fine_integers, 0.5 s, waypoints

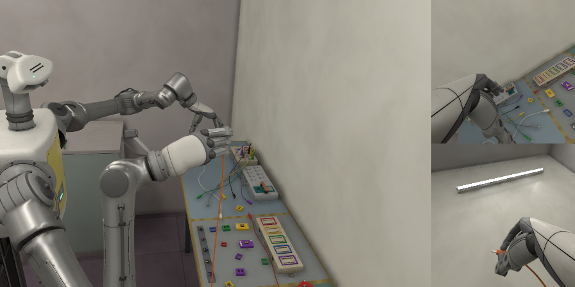R 527 -338 590, 88 46 -7, 40 -69 60, 0, tips 18 39 122, 19 60 123, 7 49 68, -11 47 60. L 636 221 335, 0 0 -100, -100 0 0, 104, tips 9 10 133, 25 -112 135, 7 -113 135, -11 -113 131. Base. Camera 292 -1002 901, 27 86 -42, 96 -28 5
52679,-33771,59027,18726,11842,20635,0,1781,3903,12169,1947,5986,12344,710,4870,6757,-1081,4710,6023,63590,22116,33519,-22203,22206,53,10370,877,991,13309,2491,-11246,13485,652,-11256,13531,-1135,-11319,13130,0,0,0

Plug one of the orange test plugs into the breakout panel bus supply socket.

52715,-33606,59053,18728,11851,20608,18,1883,4908,11858,2091,5126,11918,711,4869,6769,-1079,4707,6031,63619,22250,33473,-22209,22210,46,10370,877,991,13309,2492,-11246,13485,653,-11256,13531,-1135,-11319,13130,4476,13675,1232
